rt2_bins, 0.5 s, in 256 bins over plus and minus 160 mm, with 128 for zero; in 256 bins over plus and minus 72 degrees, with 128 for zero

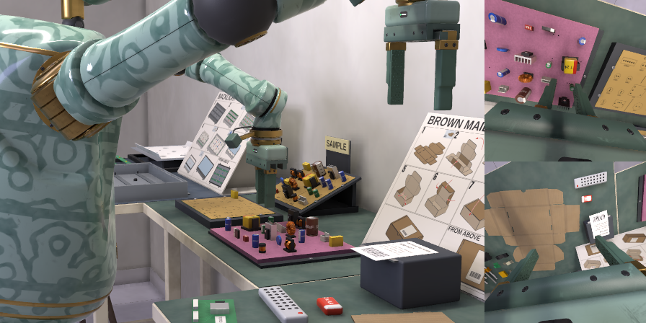R 508 -425 322, 0 0 -100, 0 100 0, 110. L 493 167 76, 0 1 -100, -10 100 1, 33. Base. Camera 26 -1262 374, 28 95 -14, 96 -28 0

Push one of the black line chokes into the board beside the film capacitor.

0 128 128 128 128 128 128 0 122 32 124 128 127 128 178 128 128 128
